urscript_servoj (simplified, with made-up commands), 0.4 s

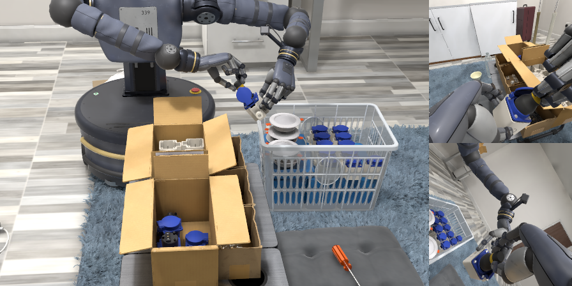R joints 107 -4 -116 83 45 17 38, 440 296 539, 19 64 -75, -39 75 54, 14, tips 15 31 124, 25 58 125, 8 62 125, -10 43 56, -22 42 51. L joints -36 75 42 116 95 -52 26, 454 373 487, 7 -53 -85, -100 -6 -5, 49, tips 14 -16 124, 23 -83 126, 6 -77 125, -10 -43 56, -22 -42 51. Torso joints 154. Camera 1984 111 1254, -86 7 -51, 7 100 1
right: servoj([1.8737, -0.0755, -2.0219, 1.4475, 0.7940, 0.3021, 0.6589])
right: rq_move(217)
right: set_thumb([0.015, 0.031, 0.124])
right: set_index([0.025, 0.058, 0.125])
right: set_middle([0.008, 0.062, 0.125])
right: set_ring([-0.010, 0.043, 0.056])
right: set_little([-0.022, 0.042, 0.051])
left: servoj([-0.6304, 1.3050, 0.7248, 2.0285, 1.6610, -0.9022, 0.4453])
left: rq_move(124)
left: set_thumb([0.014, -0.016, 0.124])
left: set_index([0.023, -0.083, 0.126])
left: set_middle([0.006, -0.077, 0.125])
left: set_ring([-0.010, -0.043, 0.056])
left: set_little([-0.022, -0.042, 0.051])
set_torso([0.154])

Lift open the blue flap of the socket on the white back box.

right: servoj([1.8482, -0.1510, -2.1000, 1.2289, 0.6464, 0.5854, 0.9214])
right: rq_move(254)
right: set_thumb([0.019, 0.065, 0.109])
right: set_index([0.021, 0.042, 0.119])
right: set_middle([0.006, 0.044, 0.117])
right: set_little([-0.021, 0.042, 0.051])
left: servoj([-0.6309, 1.3035, 0.7220, 2.0279, 1.6608, -0.8983, 0.4424])
left: rq_move(163)
left: set_thumb([0.021, -0.066, 0.104])
left: set_index([0.022, -0.052, 0.118])
left: set_middle([0.005, -0.052, 0.116])
set_torso([0.155])
